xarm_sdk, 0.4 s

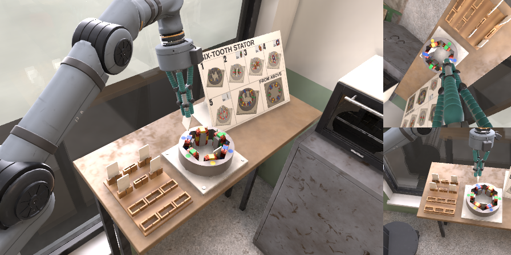R 682 -18 205, -9 -32 -94, -90 43 -6, 7. Base. Camera 125 -336 727, 65 35 -67, 52 -85 6
arm.set_servo_cartesian([682.3, -17.9, 205.0, -176.3, -19.0, -116.4])
arm.set_gripper_position(48)
base.move(0.0, 0.0, 0.0)

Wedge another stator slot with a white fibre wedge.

arm.set_servo_cartesian([712.2, -38.6, 205.9, -174.8, -23.7, -101.0])
arm.set_gripper_position(3)
base.move(0.0, -0.2, 0.0)
